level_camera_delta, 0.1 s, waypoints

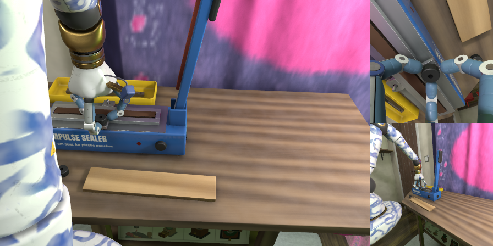R -168 444 518, 0 100 1, -88 0 -47, 30, tips 0 -23 133, 20 12 133, -19 11 132. Base. Camera 527, 2 65 76, 100 -3 0

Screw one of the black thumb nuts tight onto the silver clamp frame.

R500500500501438499499i499500500m501500500 B500500500
